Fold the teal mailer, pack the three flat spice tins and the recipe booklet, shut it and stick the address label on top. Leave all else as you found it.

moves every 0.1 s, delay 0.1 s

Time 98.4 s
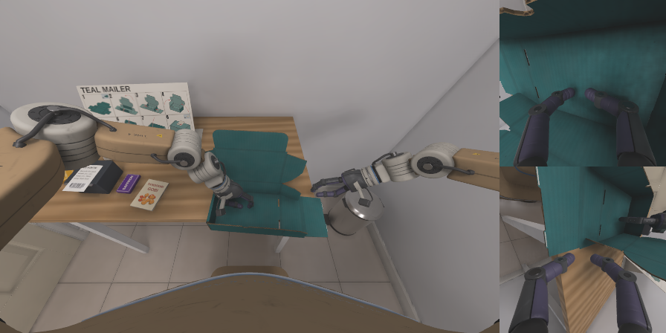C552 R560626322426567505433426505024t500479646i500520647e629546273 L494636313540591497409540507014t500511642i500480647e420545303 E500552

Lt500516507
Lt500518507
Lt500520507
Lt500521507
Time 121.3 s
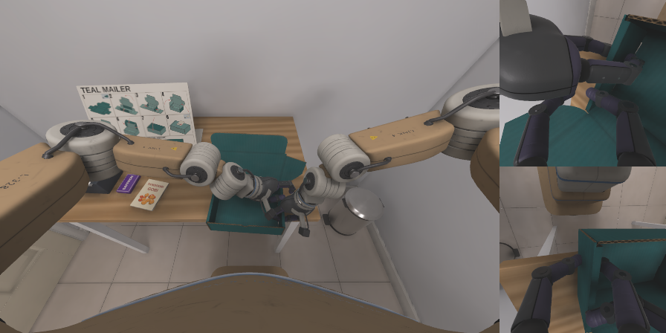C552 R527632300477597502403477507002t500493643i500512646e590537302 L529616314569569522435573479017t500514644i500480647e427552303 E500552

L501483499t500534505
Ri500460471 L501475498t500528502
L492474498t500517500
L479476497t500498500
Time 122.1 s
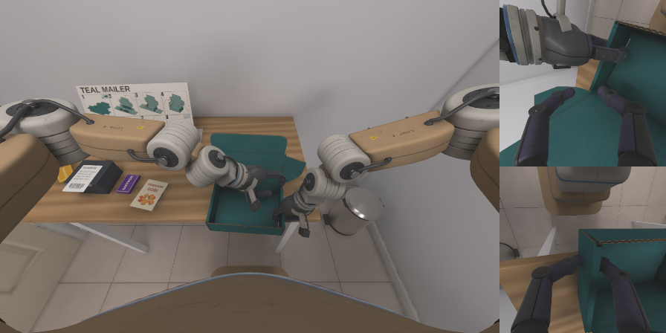C552 R527632299477597502403477507002t500493643i500512646e590537301 L514603313568569522434572479029t500526648i500480647e410543301 E500552

L464530507498496506500
L473538510497494507500
L476543512497493508500
L477543513497493508500e502515497
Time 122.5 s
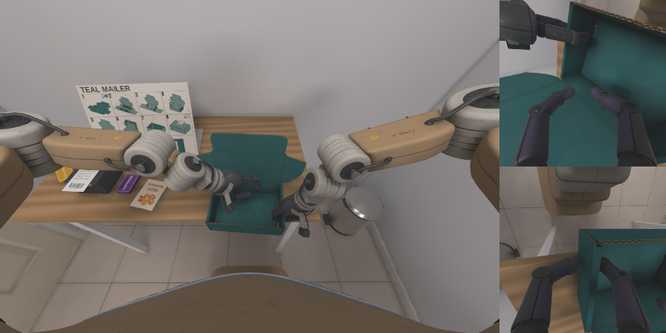C552 R527631299477597502403477507002t500493643i500512646e591537301 L500617317561576524430565471024t500521646i500480647e404549298 E500552

L483533513498495506500e504509499
L491519515499497504500
R501499503 L497508515
R501499510500499500500 L499502514500499501500
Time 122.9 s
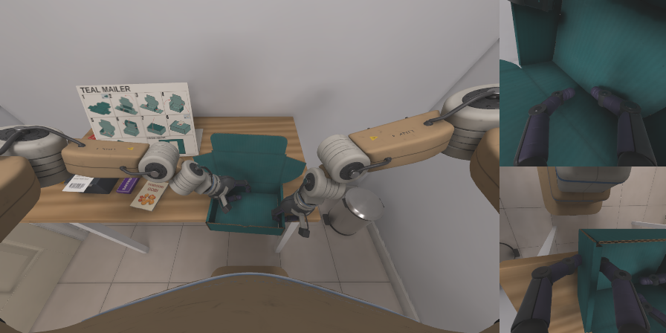C552 R527632300477597502403477507002t500493643i500512646e591537301 L494630324553581525427559465024t500521646i500480647e405552298 E500552

R501499518500498500500 L500499517500498500500
R500499525500498500500e497495501 L500498522500497500500
R500499529500498500500 L499498526501497500500
R501499529500498500500 L499498526501498500500
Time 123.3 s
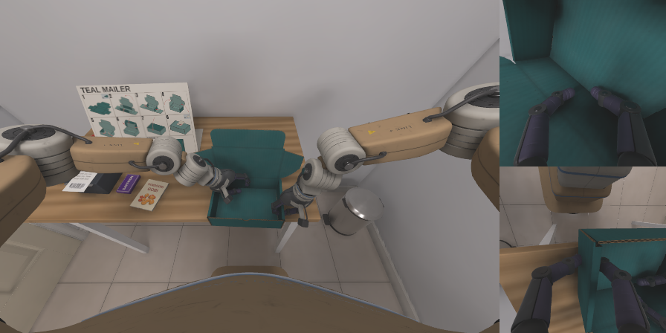C552 R527632309477597501403477504002t500493643i500512646e590535301 L493631332552581526428559463024t500521646i500480647e408552299 E500552

R501499529500497500500 L499498525500498500500
R501499528501497500500 L499498525500497500500
R501499526501498500500 L499498523500497500500
R501499521 L499499518
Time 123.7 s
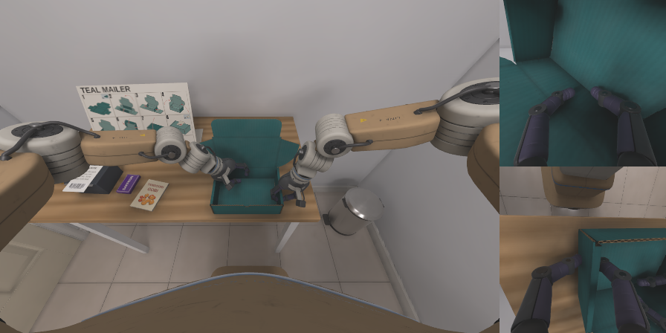C552 R528632321477597500403477500002t500493643i500512646e587535302 L493630343552581528429559461024t500521646i500480647e412551300 E500552

R500499512501499500500 L499499510501499500500
L499498503501499500500
hold
hold
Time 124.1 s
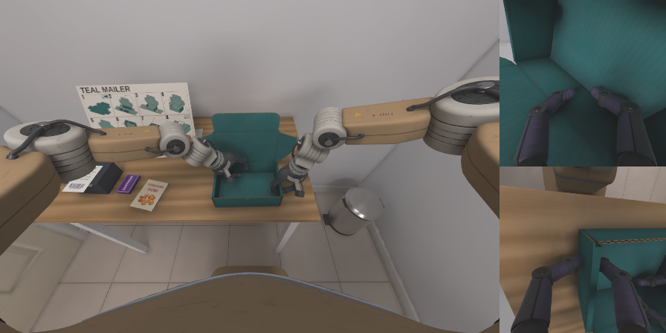C552 R528632326477597500403477499002t500493643i500512646e586535302 L493630348551581529430559460024t500521646i500480647e413551300 E500552

L500499499
Rt500525484i500459470
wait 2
R501499498
hold
R500499498
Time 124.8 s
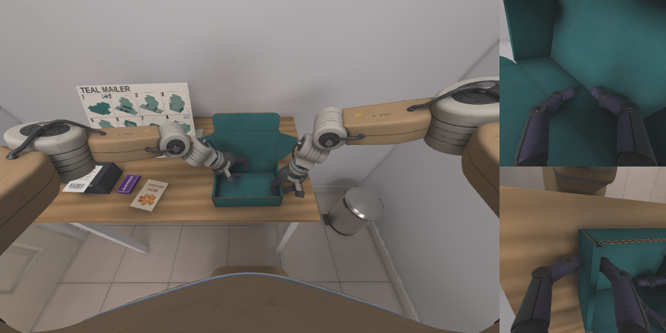C552 R528632325477597501403477499002t500493643i500511646e586535302 L493630348551581530430559460024t500521646i500480647e413551300 E500552

hold
Rt500517491i500471483 L500498498t500508500i500492500
Rt500504498i500492497 L500497495t500518500i500480500
Rt500499500i500501500 L499492491i500482500
Rt500497500i500503500 L496479486e490486501
Rt500493501i500506500 L493465483i500496500
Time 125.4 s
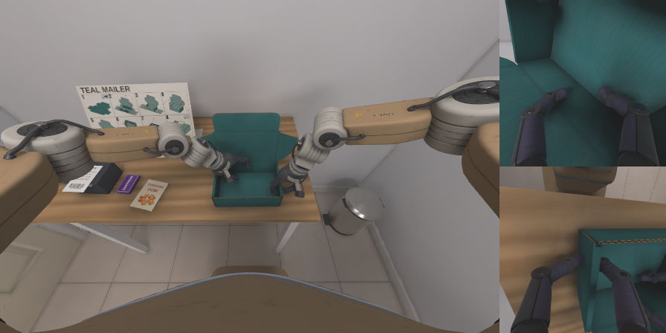C552 R528632325477597500403477499006t500491643i500514646e586535302 L492628345551581530430559460057t500537646i500464647e410549300 E500552

Rt500477502i500520500 L491456483
Rt500473502i500526500 L487453483500501501500
R500498499t500481501i500518500 L481455482502504503500
R500495499i500508500 L473463480504507505500
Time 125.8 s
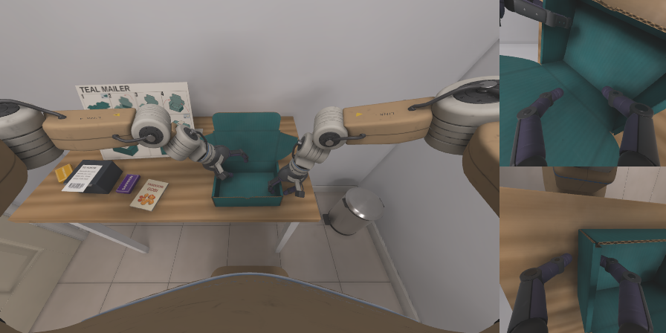C552 R528631325477597500403477499051t500466646i500534646e586535302 L487610339551581530429559461060t500539646i500462647e401537298 E500552

R500486498 L464473479507511507500e470476485
R500476498t500499500 L457481478509514509500e467478480
R500465498e502477498 L455486478510515510500
R501457497e505472497 L454488478510515511500
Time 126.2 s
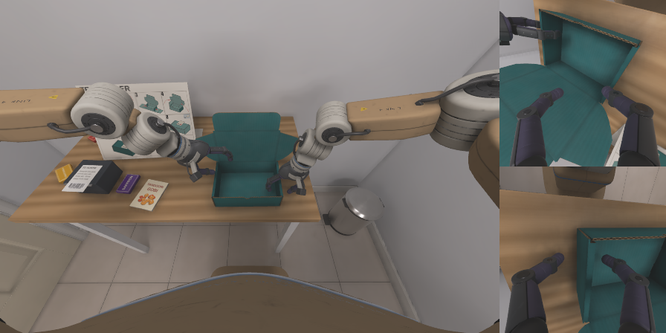C552 R528625325477597501403477499059t500462646i500538647e588529302 L472600330547582532418554480060t500539646i500461647e387528290 E500552

R504453496501500501500e510471494 L453489478510516511500
R512457495504500502500e522472489 L456489479510515511500
R528466491510500504500 L464491481508512509500
R541473489515500507500 L475492486505509507500
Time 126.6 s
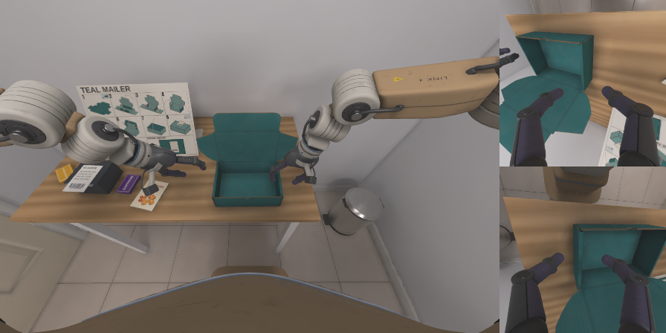C552 R532607324475597506403475498059t500462646i500538647e599518296 L453596322542584535410542506060t500539646i500461647e374525276 E500552

R549478488518500508500 L488495492503505504500
R547481488518500508500
R539484490515500507500
R528488492511500505500
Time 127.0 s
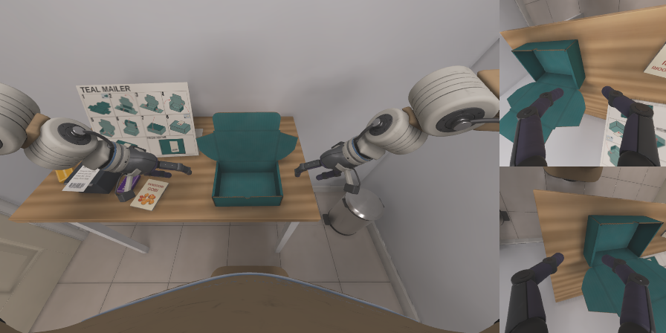C552 R550597320464588530407465491059t500462646i500538647e625520277 L447595320540584536408538513060t500539646i500461647e371525273 E500552

R514494496506500502500
hold
hold
hold
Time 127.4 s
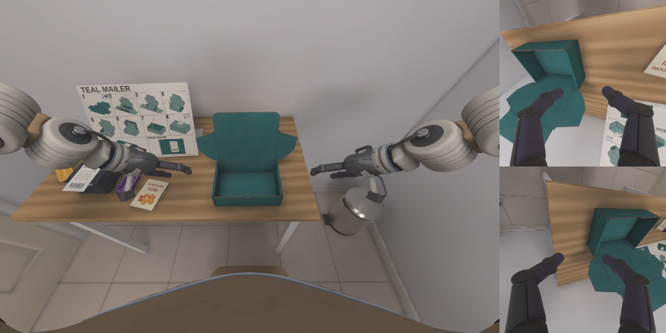C552 R555595319461585536408463488059t500462646i500538647e630522272 L447595320540585535408538513060t500539646i500461647e371525274 E500552

R500499498 B500501501
B501508505
B501518511
B502530519
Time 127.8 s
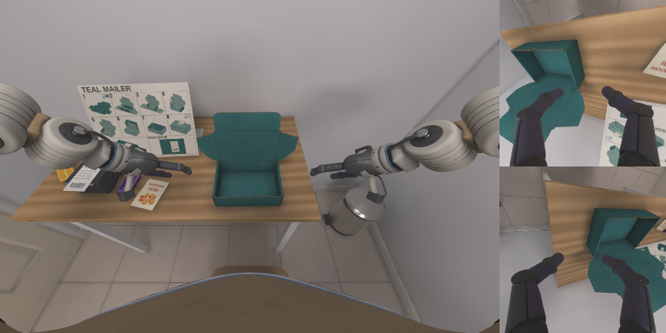C552 R555596319461585536408463488059t500462646i500538647e627522273 L447594320539585536408537513060t500539646i500461647e368525273 E500552

B503540526
B503551532
B503558537
B503563540
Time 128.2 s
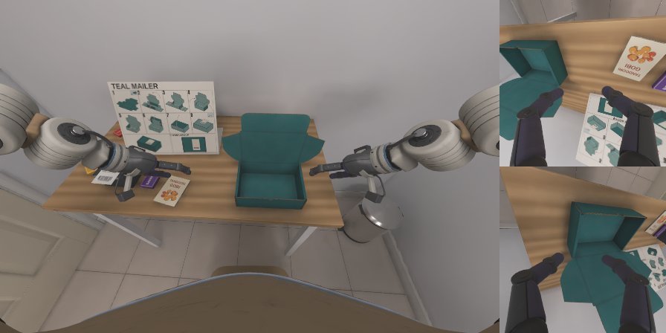C552 R554596319461585536408463488059t500462646i500538647e625522274 L447595320540585535408538513060t500539646i500461647e366525271 E500552

B503566543
B503567543
B503568544
B503563540
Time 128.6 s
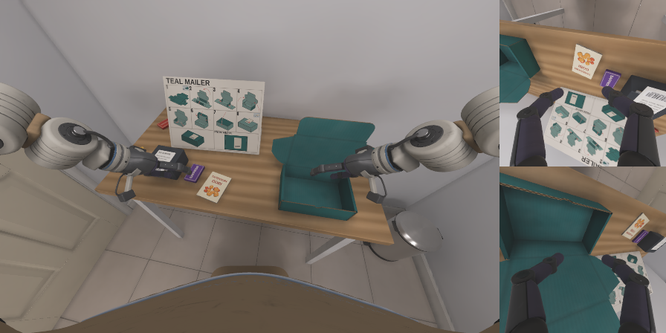C552 R555596319461585536408463488059t500462646i500538647e626522274 L447595320540585536408538513060t500539646i500461647e366525271 E500552

B503558537
B503551532
B502542527
B501531520
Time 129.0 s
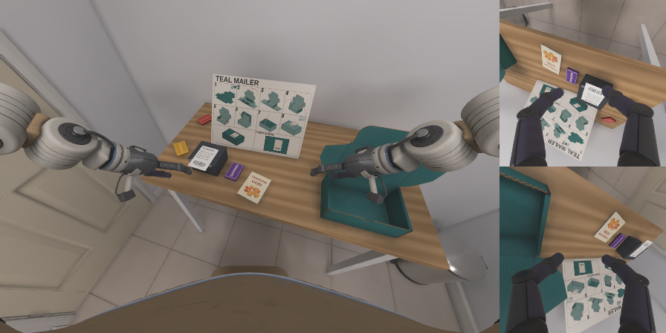C552 R556595319462585536408464488059t500462646i500538647e629522272 L448595320540584535408538513060t500539646i500461647e370525272 E500552

B501520513
hold
hold
hold
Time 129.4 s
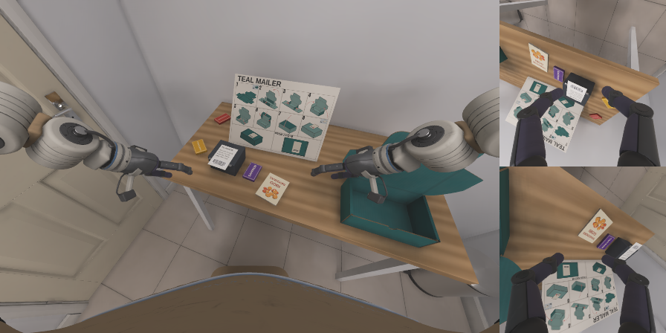C552 R556595319462585536408464488059t500462646i500538647e632522271 L448595320540585535408538513060t500539646i500461647e373525274 E500552

hold
hold
hold
hold
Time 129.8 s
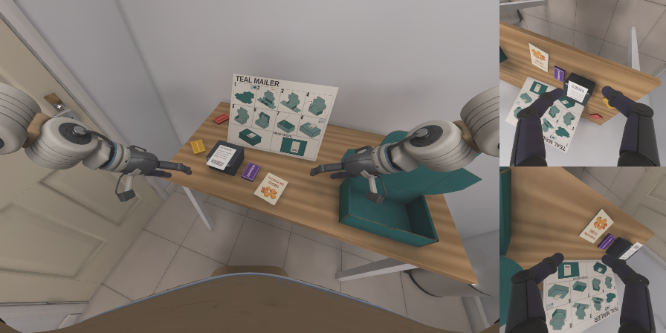C552 R555595319462585536408463488059t500462646i500538647e630522272 L447595320540585535408538513060t500539646i500461647e371525273 E500552

hold
R492503504502495499500t500494500i500506500
R482507511504489497500t500482500i500518500
R471511518506482495500t500480500i500520500
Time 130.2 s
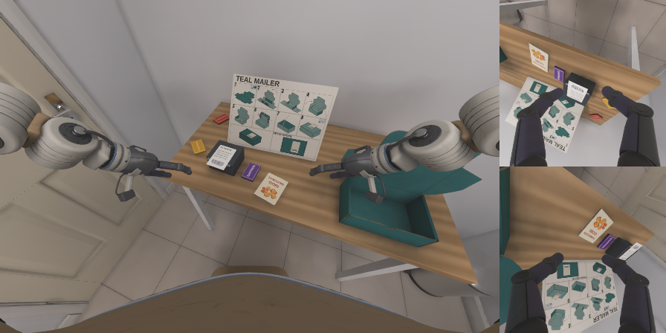C552 R553597321461585536408465482067t500458646i500541647e627522276 L447595320540585536408538513060t500539646i500461647e371525274 E500552

R463514523507478494500t500486500
R459516525508476494500
R459517526509475494500e460506533
R459517525509475493500
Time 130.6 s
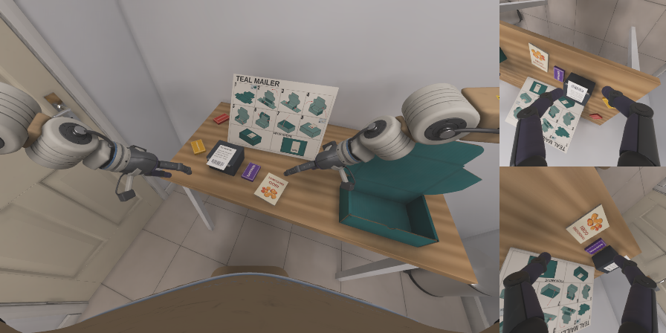C552 R537603331457585531416476451101t500441646i500559647e613525290 L447595320540585535408538513060t500539646i500461647e371525273 E500552

R459516526509475493500
R459516525509475494500
R461516525509476494500
R466513521508480495500
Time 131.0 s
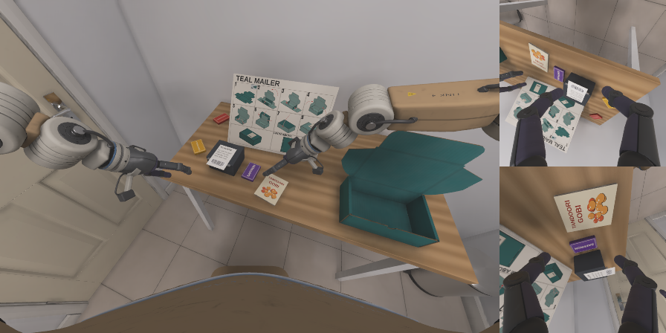C552 R520611342455586525439491421102t500440646i500559647e593528300 L447594320540585536408538513060t500539646i500461647e371525273 E500552

R474510516507484496500
R486504509504491498500
hold
R502499499501500500500
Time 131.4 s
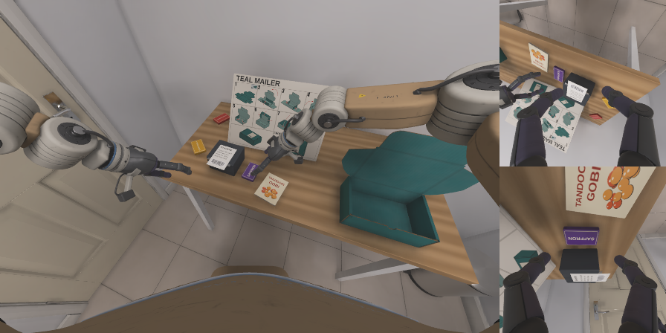C552 R510615348455587522455500411102t500440646i500559647e584530303 L448595319540585535408538513060t500539646i500461647e371525273 E500552

hold
hold
hold
hold
hold
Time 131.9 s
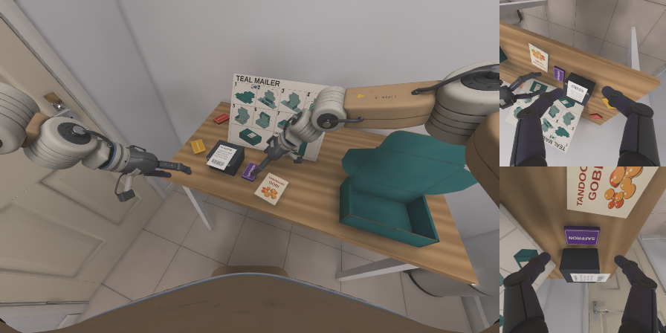C552 R511615348455587523455500411102t500440646i500559647e584530303 L447595319540585535408538513060t500539646i500461647e371525273 E500552

R502498499
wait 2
R501499499
hold
R499503500499500499500t500501500
R496511502499499498500
R492521504498499496500
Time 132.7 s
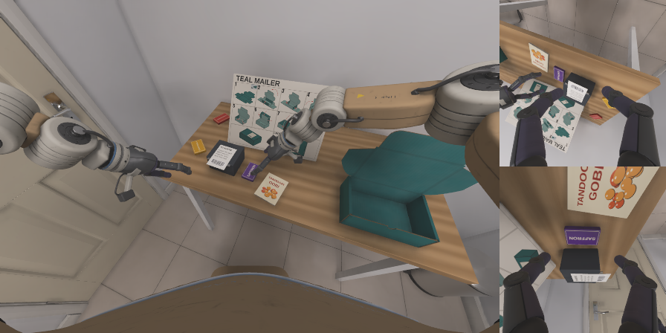C552 R510616349456587522455500411101t500441646i500559647e581531303 L447594319540585536408538513060t500539646i500461647e371525273 E500552

R488529506498499495500
R488529506498499495500
R493522503
R497517501
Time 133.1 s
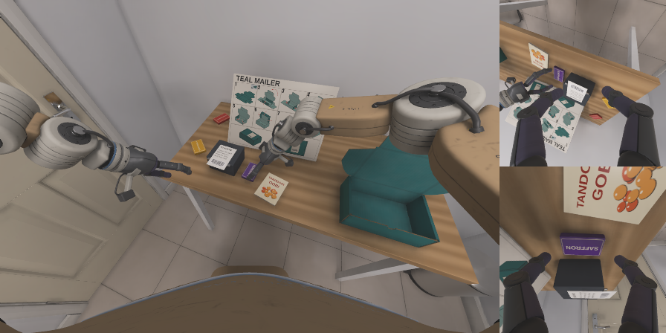C552 R506628351461591518457499410101t500441646i500559647e568539304 L447595319540585535408538513060t500539646i500461647e371525273 E500552

R500513500
R500512499
R499509499
R500506499
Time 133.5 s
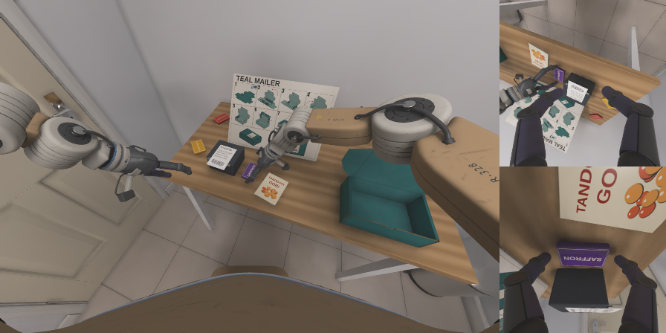C552 R505635352462591518457500410101t500441646i500559647e566544303 L448594319540585536408538513060t500539646i500461647e371525273 E500552

hold
R501499498
hold
hold
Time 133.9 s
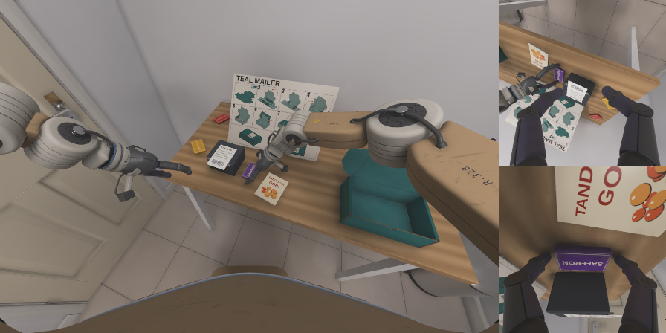C552 R505636352462590518457500410101t500441646i500559647e566544303 L448595319540585535408538513060t500539646i500461647e371525273 E500552

Rt500505500i500495500
hold
Ri500495500
Ri500495500
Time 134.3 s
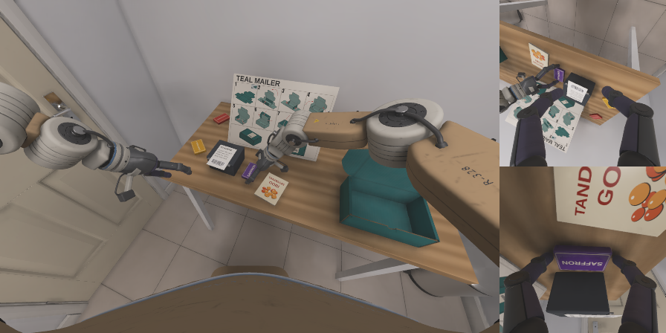C552 R505636352462590518457500410092t500446646i500554647e566544303 L448595319540585535408538513060t500539646i500461647e371525273 E500552

Rt500501500i500495500
Rt500502500i500495500
Rt500503500i500495500
Rt500504500i500495500
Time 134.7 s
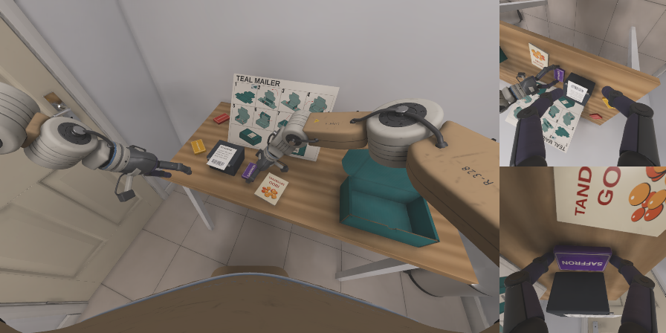C552 R505636352462590518457500410084t500448646i500549647e566544303 L448595319540585535408538513060t500539646i500461647e371525273 E500552

Rt500504500i500495500
Rt500502500i500495500
Rt500509500i500485499
Rt500516500i500475498
Rt500518500i500474497
Rt500520499i500472496
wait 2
R502494499
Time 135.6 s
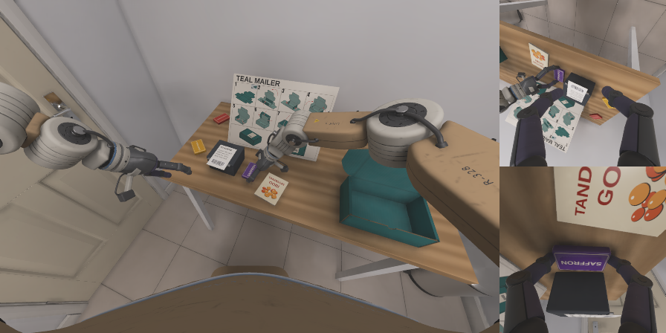C552 R505636352462590518457500410079t500450646i500545646e566544303 L448595319540585535408538513060t500539646i500461647e371525273 E500552

R502489498
R503478498
R504468497e507476503
R506463496500501500500
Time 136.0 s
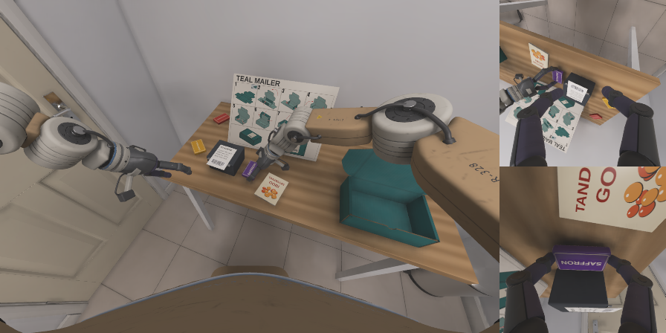C552 R505630351462590519457500410079t500450646i500545646e569538304 L448595319540585535408538513060t500539646i500461647e371525273 E500552

R510464493499504501500
R520467486497510503500
R532472479495516505500
R540476474494521507500
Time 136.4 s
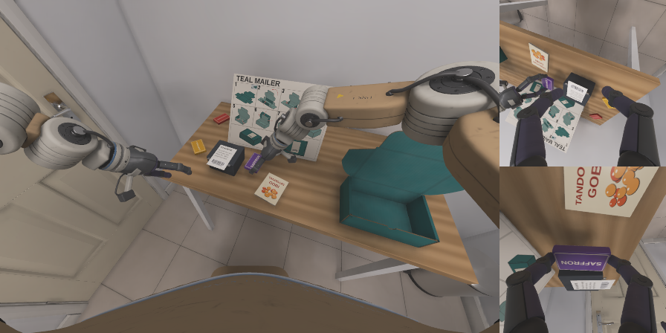C552 R511616348461590521448497415079t500450646i500545646e583529303 L448595319540585535408538513060t500539646i500461647e372525273 E500552

R543479471493524508500
R542480471493524508500e553494480
R542480471493523508500e550492476
R542480471493523508500e547493472
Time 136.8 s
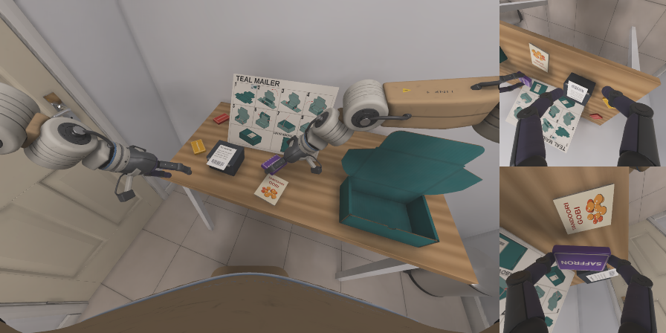C552 R528607336459587527423483438079t500450646i500545646e606526294 L447595319540585535408538513060t500539646i500461647e371525273 E500552

R542481472493524508500e543494469
R541481472493524508500
R541481472493523507500
R535484476494519506500
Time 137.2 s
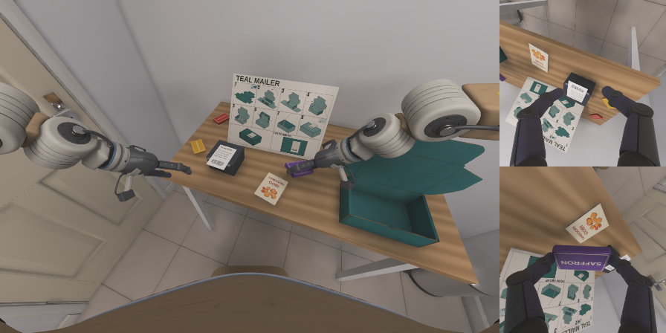C552 R545599325459585533410469469079t500450646i500545646e624523279 L447594320540585535408538513060t500539646i500461647e371525273 E500552

R527487481495515505500
R515493489497509503500
hold
hold
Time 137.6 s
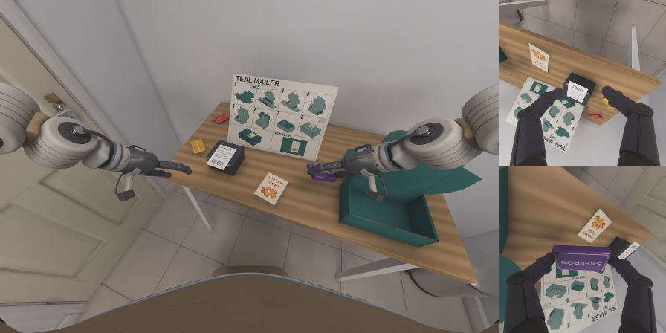C552 R555594319460584536408462488079t500450646i500545646e630523271 L447594320540585536408538513060t500539646i500461647e371525274 E500552

hold
hold
hold
hold
R500498499
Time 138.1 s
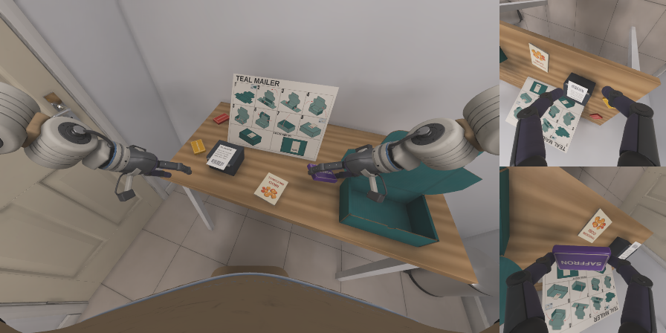C552 R555595319461585536408462488079t500450646i500545646e630523271 L447594320540585535408538513060t500539646i500461647e371525273 E500552

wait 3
R510501497502493498500
R522505495504485496500
R536509493506477493500
R546512491507471491500
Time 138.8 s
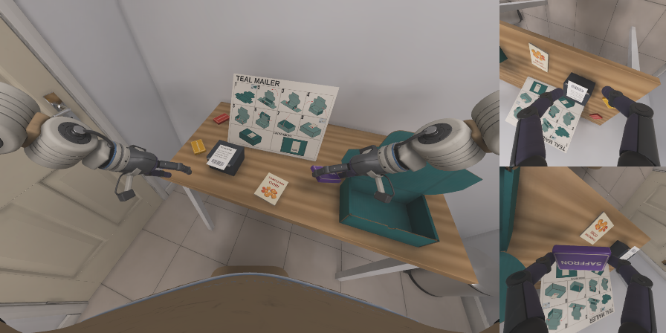C552 R561596318459585533410467473079t500450646i500545646e636526263 L447594320540585535408538513060t500539646i500461647e371525273 E500552

R551513490508467491500
R551514491508466491500
R550514491509466490500
R549514491509467490500
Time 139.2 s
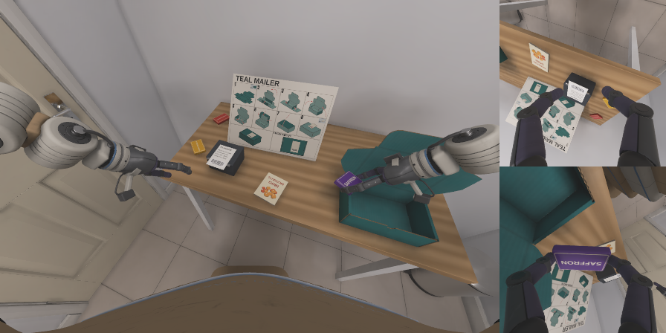C552 R582603314457587523429483431079t500450646i500545646e640531251 L447594320540585536408538513060t500539646i500461647e371525274 E500552

R544519492508470491500e501500495
R536526493507475492500
R523532495505483494500
R513538497502490496500
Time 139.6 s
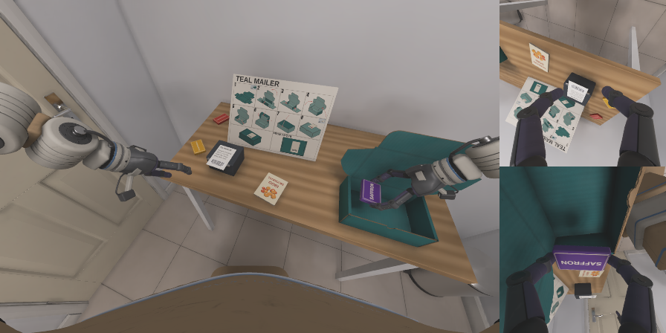C552 R600613311459590515461498408079t500450646i500545646e641532250 L447595320540585535408538513060t500539646i500461647e371525274 E500552

R505540498501496498500
R501538499
R499530499
R499520499
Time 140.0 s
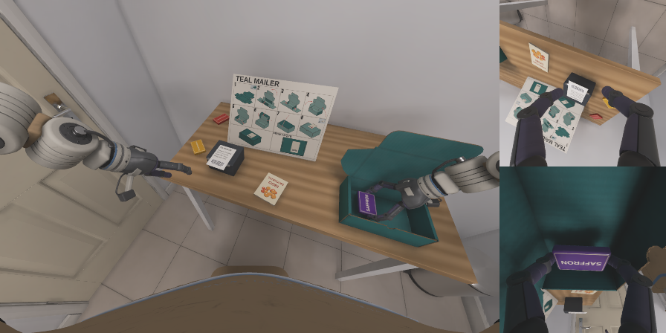C552 R602630311460591513467499406079t500450646i500545646e639536255 L447595320540585535408538513060t500539646i500461647e371525273 E500552

R499511499
R499506499
R499502499
hold
